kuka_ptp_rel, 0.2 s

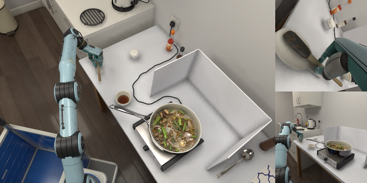R joints -109 46 19 37 -39 97 78, 112 775 35, 17 -38 -91, 91 41 0, 5, tips 20 41 148, 20 73 149, 8 54 75, -12 51 67, -26 50 60. Camera 524 -40 1195, -8 49 -87, 98 20 3

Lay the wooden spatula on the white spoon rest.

GRIP(4.2)
